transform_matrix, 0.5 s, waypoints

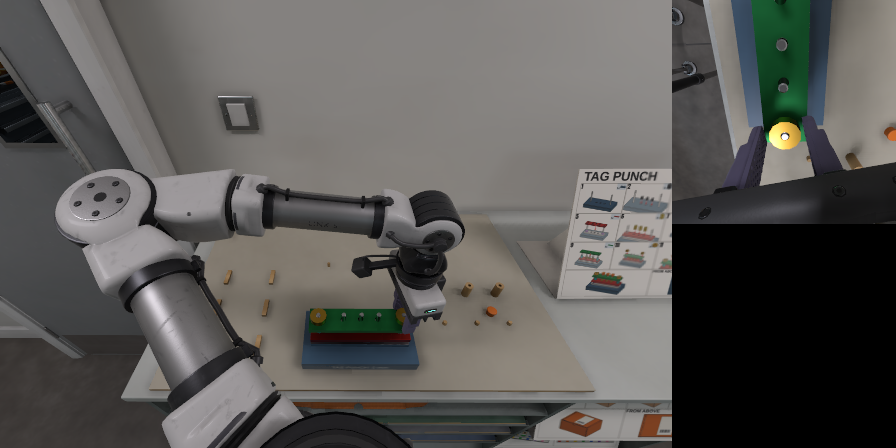R 515 -124 995, -1 0 -100, 98 19 -1, 38. Base. Head 0 42. Camera 253 0 1455, 74 0 -67, 0 -100 0
matrix: -0.188 0.982 -0.008 0.515 0.982 0.188 -0.004 -0.124 -0.003 -0.009 -1.000 0.995; gripper: 0.038
base: 0.000 0.000 0.000
head: -0.001 0.734

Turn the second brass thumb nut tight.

matrix: -0.948 0.317 -0.008 0.516 0.317 0.948 -0.002 -0.123 0.007 -0.005 -1.000 0.995
head: -0.002 0.736
